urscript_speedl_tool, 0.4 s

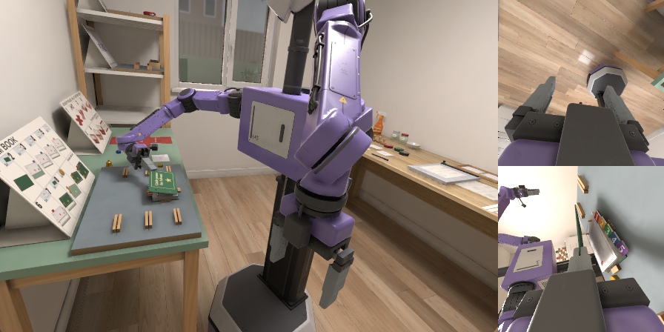R -339 434 921, 73 27 -63, -27 96 9, 2. L 114 298 305, 0 100 0, -62 0 78, 94. Base. Camera 1294, 4 38 92, 99 -10 0

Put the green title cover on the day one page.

speedl(in_tool([-0.025, 0.033, -0.020, 0.17, -0.04, 0.38]), a=5) # right
rq_move(255) # right
speedl(in_tool([0.000, 0.000, 0.000, 0.00, 0.00, 0.00]), a=5) # left
rq_move(0) # left
set_base([0.000, 0.000, 0.000])
